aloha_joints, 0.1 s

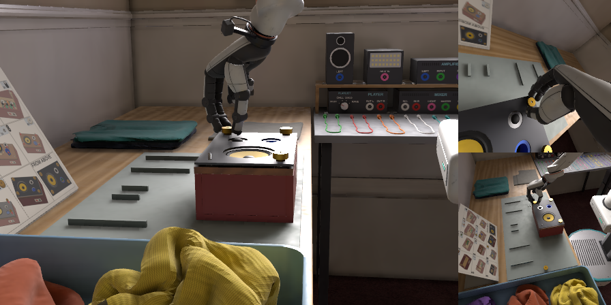R joints 7 14 124 -69 21 79, 603 -113 137, -1 -1 -100, 83 -56 0, 27, tips 21 42 177, 34 90 178, 8 91 178, -14 57 94, -30 55 84. Torso joints 515. Base. Camera 257 999 347, 29 -93 -23, -96 -29 -2
[0.127, 0.244, 2.169, -1.205, 0.367, 1.380, 0.20, 0.021, 0.042, 0.177, 0.034, 0.090, 0.178, 0.008, 0.091, 0.178, -0.014, 0.057, 0.094, -0.030, 0.055, 0.084, 0.515, 0.000, 0.000, 0.000]

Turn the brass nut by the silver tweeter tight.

[0.139, 0.238, 2.175, -1.191, 0.333, 1.366, 0.20, 0.021, 0.043, 0.177, 0.034, 0.090, 0.178, 0.008, 0.091, 0.178, -0.014, 0.057, 0.093, -0.030, 0.055, 0.085, 0.515, 0.000, 0.000, 0.000]
